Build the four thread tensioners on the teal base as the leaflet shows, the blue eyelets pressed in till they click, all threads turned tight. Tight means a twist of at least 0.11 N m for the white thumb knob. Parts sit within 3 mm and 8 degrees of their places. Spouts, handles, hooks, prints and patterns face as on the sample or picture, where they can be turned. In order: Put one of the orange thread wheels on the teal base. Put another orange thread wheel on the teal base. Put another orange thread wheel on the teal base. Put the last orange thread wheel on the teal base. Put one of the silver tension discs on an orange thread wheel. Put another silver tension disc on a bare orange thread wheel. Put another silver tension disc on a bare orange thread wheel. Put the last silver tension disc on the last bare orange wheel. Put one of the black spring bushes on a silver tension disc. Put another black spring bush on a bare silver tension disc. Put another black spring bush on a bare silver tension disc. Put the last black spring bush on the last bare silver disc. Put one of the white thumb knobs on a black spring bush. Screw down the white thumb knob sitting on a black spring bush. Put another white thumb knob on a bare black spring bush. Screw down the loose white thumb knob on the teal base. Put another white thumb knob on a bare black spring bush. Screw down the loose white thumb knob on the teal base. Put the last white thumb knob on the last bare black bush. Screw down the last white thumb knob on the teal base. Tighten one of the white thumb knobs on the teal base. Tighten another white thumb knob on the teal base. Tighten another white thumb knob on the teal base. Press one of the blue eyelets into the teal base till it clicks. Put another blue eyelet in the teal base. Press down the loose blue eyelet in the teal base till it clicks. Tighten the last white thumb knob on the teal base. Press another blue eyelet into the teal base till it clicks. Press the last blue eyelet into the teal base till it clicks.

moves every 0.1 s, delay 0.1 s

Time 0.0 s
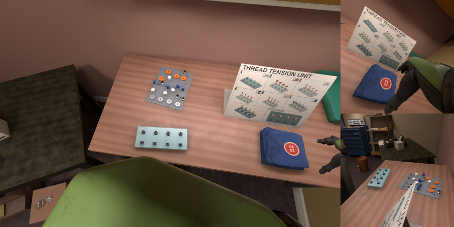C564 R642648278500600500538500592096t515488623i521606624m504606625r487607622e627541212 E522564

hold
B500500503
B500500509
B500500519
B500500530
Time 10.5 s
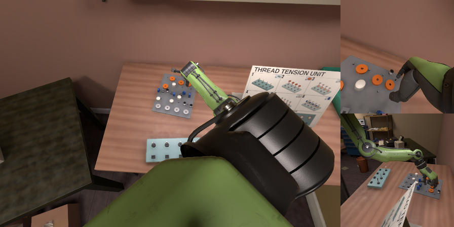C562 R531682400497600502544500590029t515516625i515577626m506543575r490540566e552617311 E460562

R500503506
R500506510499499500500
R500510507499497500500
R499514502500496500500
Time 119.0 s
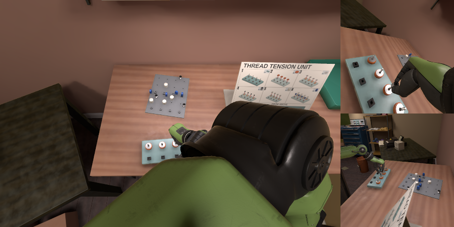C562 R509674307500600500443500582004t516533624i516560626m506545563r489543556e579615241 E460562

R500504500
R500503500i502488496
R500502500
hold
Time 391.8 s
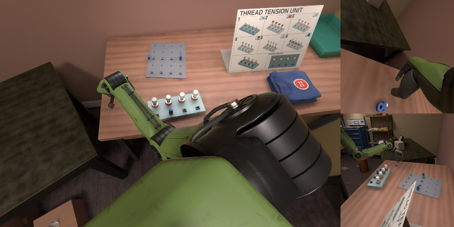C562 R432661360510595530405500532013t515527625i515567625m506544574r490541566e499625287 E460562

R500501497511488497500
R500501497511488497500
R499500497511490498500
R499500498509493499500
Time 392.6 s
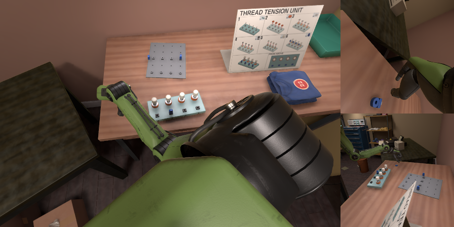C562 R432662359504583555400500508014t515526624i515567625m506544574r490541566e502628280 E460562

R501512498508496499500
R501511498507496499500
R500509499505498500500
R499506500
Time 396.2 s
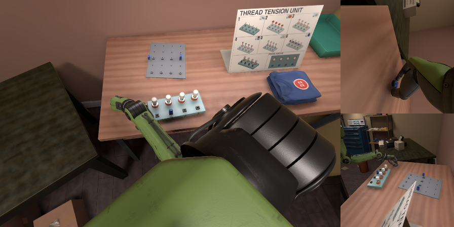C562 R445668355502569572400500503014t514526624i515567625m506544574r490541566e515633267 E460562

Ri500496500
Rt500505500
Rt500504500i500496500
Rt500504500i500496500
Rt501504500i501496500
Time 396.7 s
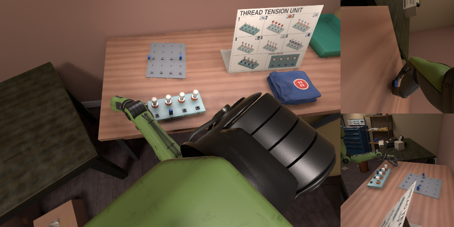C562 R445668355502569572400500503007t514531624i515563625m506544574r490541566e515633267 E460562

Rt501500500i500499500
Rt501504498i501495498m500500499r500500499
Rt501508497i501490497m500500497r500500497
Rt501509497
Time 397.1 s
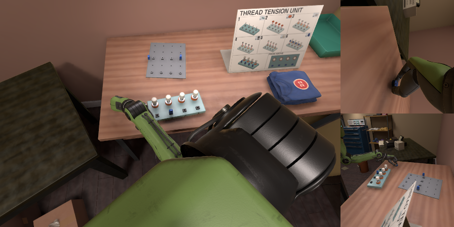C562 R445668355502569572400500503005t515532624i515562625m506544574r490541566e515633267 E460562

Rt501505499i501494499m500500497r500500497
Rt500502500i500497499m500500497r500500497
Rm500500497
Rt500503499m500500497r500501498
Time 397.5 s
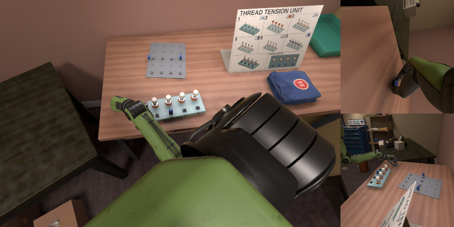C562 R445668355502569572400500503005t515532624i515561625m507544570r490541562e515633267 E460562

Rt500504499
hold
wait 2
R500499500
R500498500t501504499
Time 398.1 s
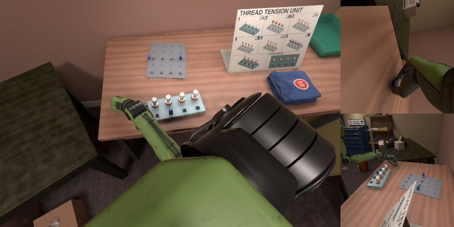C562 R445668355502569572400500503006t515532624i515561625m507544567r490542560e515633267 E460562

R500496500i501496499
R499495500
R499493500
R500492500
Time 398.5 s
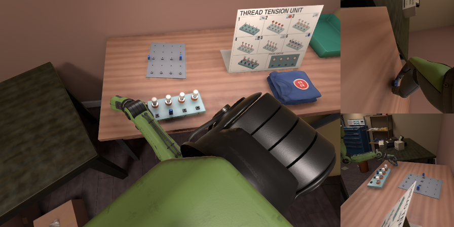C562 R445666355502569572400500503006t515532624i516562625m507544567r490542560e515633267 E460562

R500493501497501500500
R500494501495502500500
R500496501494502500500
R500498501494503500500
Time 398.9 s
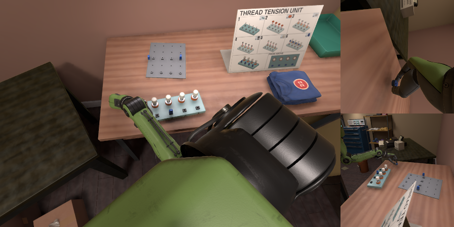C562 R445663355503572569400500504006t515532624i516562625m507544567r490542560e514633268 E460562

R500499501494503500500
R500499501493504500500
R500499502491506501500
R499499503488508502500
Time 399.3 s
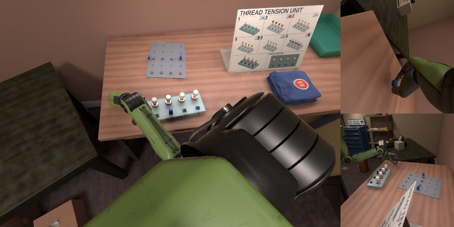C562 R445663355506579562400500509006t515532624i516562625m507544567r490542560e513632271 E460562

R499499502487509502500
R499499502488510502500
R500499502488510502500
R500498502489511503500
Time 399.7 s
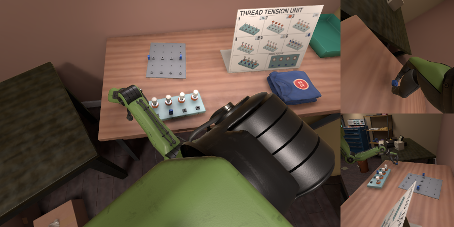C562 R445663356511590543403500524006t515532624i516562625m507544567r490542560e510630278 E460562

R500499502489512503500
R500499502490512504500
R500500502491512504500
R500499502491512504500
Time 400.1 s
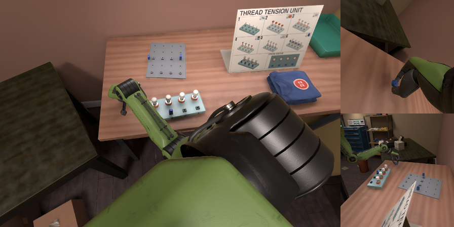C562 R445663356512596526409500541006t515532624i516562625m507544567r490542560e509629282 E460562

R500499502491513504500
R500500502492513505500
R501500502493513505500
R501499501493513505500
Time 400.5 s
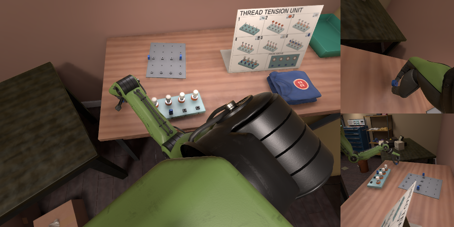C562 R445663356508599512418500558006t515532624i516562625m507544567r490542560e509629285 E460562

R501499501493513506500
R501500502494513506500
R502501502494513506500
R502500501494513507500
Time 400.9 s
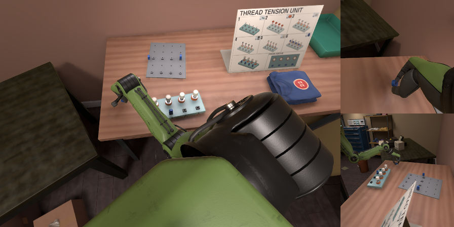C562 R445663356501600501431500573006t515532624i516562625m507544567r490542560e510629286 E460562

R501500500495513507500
R501500501495513507500
R502500501495513508500
R502500501495513508500
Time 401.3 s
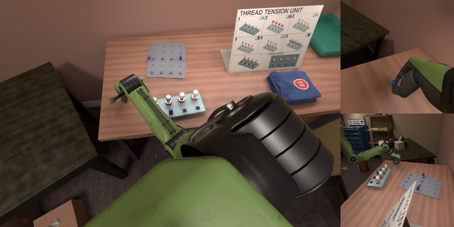C562 R445663356489599494447500585006t515532624i516562625m507544567r490542560e512629285 E460562

R503501500496513508500
R502501500496513509500
R502501500496512509500
R502500500497512509500
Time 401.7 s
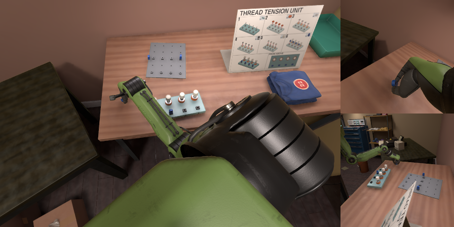C562 R445663356475596491465500594006t515532624i516562625m507544567r490542560e515630284 E460562

R502500500497512510500
R502501499498512511500
R503501499498511511500
R503501499498511511500
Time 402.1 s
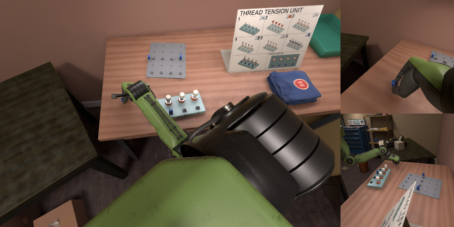C562 R446663356459591493483500598006t515532624i516562625m507544567r490542560e519632280 E460562

R502502499499510512500
R502502499499510513500
R502501499500509513500
R502501499500508513500
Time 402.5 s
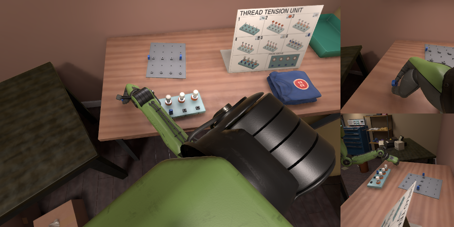C562 R446663356442581499498500600006t515532624i516562625m507544567r490542560e523633275 E460562

R502501499500507511500
R502502499500505509500
R501502500501503507500
R500501500501502505500
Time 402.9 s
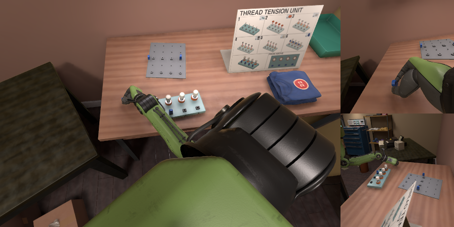C562 R446664356430571505507500600006t515532624i516562625m507544567r490542560e527634272 E460562

R500500500
hold
hold
R500501500497501500500
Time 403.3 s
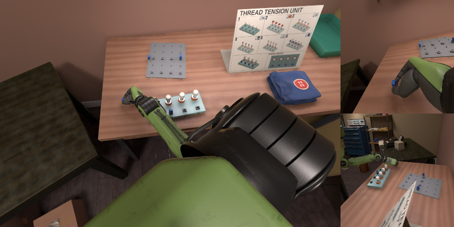C562 R446664356428569506509500600006t515532624i516562625m507544567r490542560e527634272 E460562

R500502500494503500500
R500503501493503500500
R500502501495503500500
R500502500497502500500
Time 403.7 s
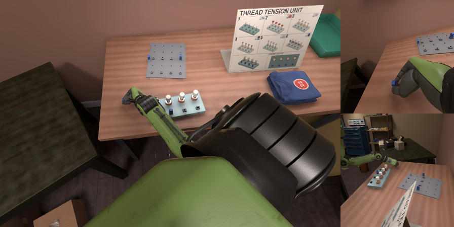C562 R446665356428569504512507599006t515532624i516562625m507544567r490542560e526634273 E460562

hold
R500501500499500500500
R500501500
hold
hold
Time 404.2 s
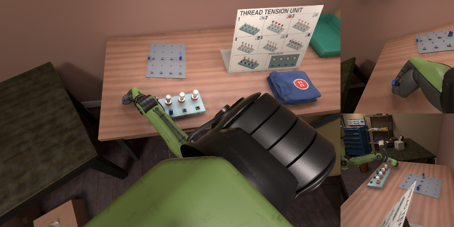C562 R446665356428569503513510599006t515532624i516562625m507544567r490542560e526634273 E460562

hold
hold
R500501500
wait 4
R500501500
hold
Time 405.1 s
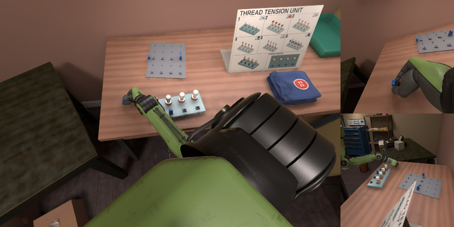C562 R446666356428569503513510599006t515532624i516562625m507544567r490542560e526634273 E460562

hold
hold
R500501500
hold
hold
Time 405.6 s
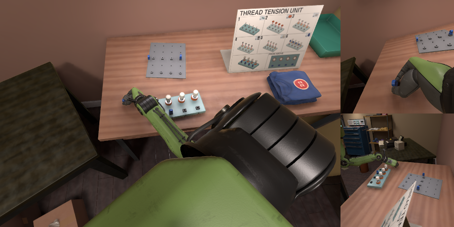C562 R446666356428569503513510599005t515532624i516562625m507544567r490542560e526634273 E460562

R501501500501501502500
R501501499501502504500
R501501499501502504500t499504499r500500499
hold
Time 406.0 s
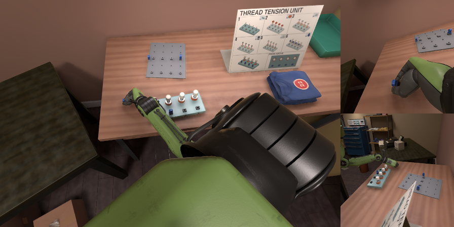C562 R446666356425566505515509598005t516532624i516562625m507544567r490542560e527634272 E460562

R500500500500500500500
hold
hold
Rt500503499i500497499
Rt500501500i500499500
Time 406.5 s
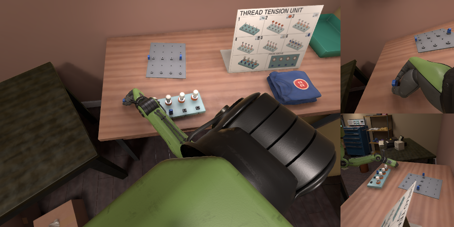C562 R446666356425566505515509598005t515532624i516562625m507544567r490542559e527634272 E460562

Rt500499500i500501500
Rt500498500i500502500
Rt500498500i500502500
hold
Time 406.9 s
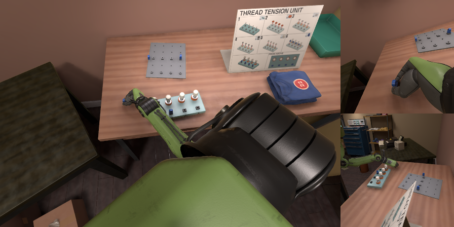C562 R446666356425566505515509598008t515531624i516563625m507544567r490542559e527634272 E460562

Rt500499500i500502500m500500502r500499502
Rt500498500r500499504
Ri499501500m500500502r500499505
Rm500500502r500500504
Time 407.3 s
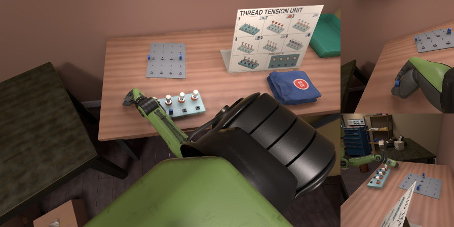C562 R446666356425566505515509598011t515529624i516565625m507544569r490541562e527634272 E460562

Rm500500502r500500503
Rm500500502
Rm499500502
Rm499500502
Rm500500502
Rt500498500i500502500m500500502
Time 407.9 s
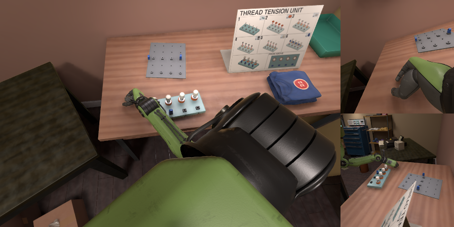C562 R446666356425566505515509598011t515528624i515566625m506543573r490540566e527634272 E460562

R500498500
R500496500
R500492500501499498500
R499489500502497496500
R500488499501496493500
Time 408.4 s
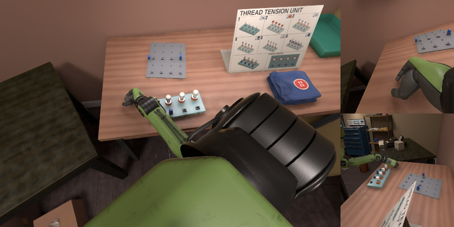C562 R447664356426567505514508599014t515526624i515567625m506544574r490540566e526634273 E460562

R501489498500494490500
R501488497501492487500
R501487496502490486500
R501486496502489486500
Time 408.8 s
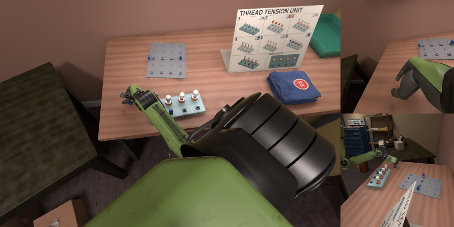C562 R447660355436577500506506600014t515526624i515567625m506544574r490540566e525633275 E460562

R501487496503488486500
R500488496503487487500
R500489496503488488500
R500492497503490491500
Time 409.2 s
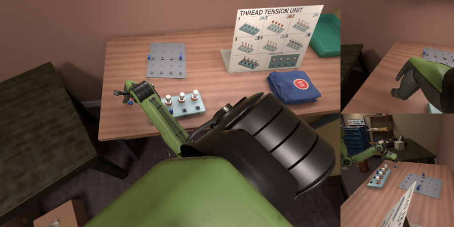C562 R449654353456589493487502599014t515526624i515567625m506544574r490540566e520632279 E460562

R500494498503493494500
R500497499502496497500
hold
hold
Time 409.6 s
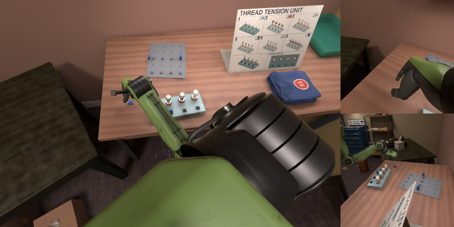C562 R449652352463593492478500598014t515526624i515567625m506544574r490540566e519632280 E460562

hold
R501501500499502501500t500499500i500501500
R503502500499504503500
R505505501499508507500
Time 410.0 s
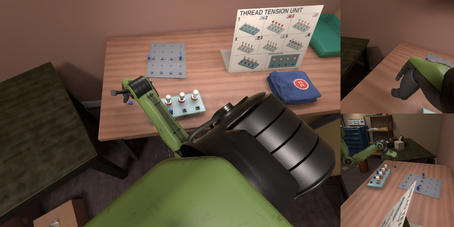C562 R450652352461592492481500598015t515526624i515568625m506544574r490540566e520632279 E460562

R508508501499511510500
R510510502499512511500
R510511502499512512500
R510512502500511513500
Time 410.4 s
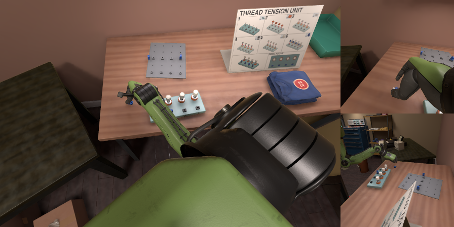C562 R452656353448585498495500600015t515526624i515568625m506544574r490540566e525633276 E460562

R511512502500510514500
R510511502501509513500
R508509502501506511500
R506508502501504507500
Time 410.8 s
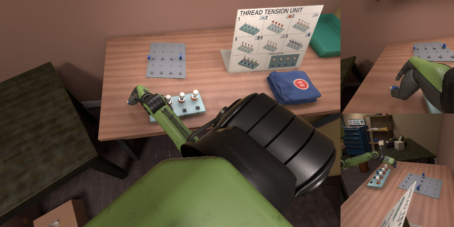C562 R456661354431572507510500599015t515526624i515568625m506544574r490540566e535634271 E460562

R504507501500502504500
R502504500500501502500
hold
R500501500
